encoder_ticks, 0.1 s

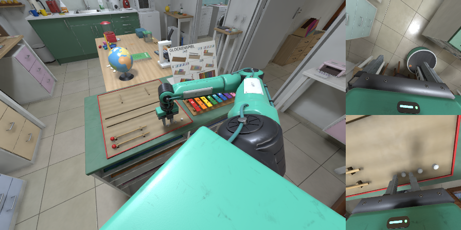R joints 56 73 -70 128 -105 86 76, 422 -345 39, -1 0 -100, -39 -92 0, 32. L joints -6 115 18 114 117 -90 29, 442 446 318, 0 0 -100, 0 -100 0, 110. Torso joints 569. Base. Head -46 48. Camera 108 -57 579, 46 -48 -75, -72 -69 0
2685,2883,1253,3499,855,3024,2911,32,1978,3353,2257,3343,3379,1025,2381,110,569,0,0,2048,1521,2595

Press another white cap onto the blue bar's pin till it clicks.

2678,2882,1250,3495,847,3017,2910,32,1978,3353,2257,3343,3379,1025,2381,110,570,0,0,2048,1521,2595
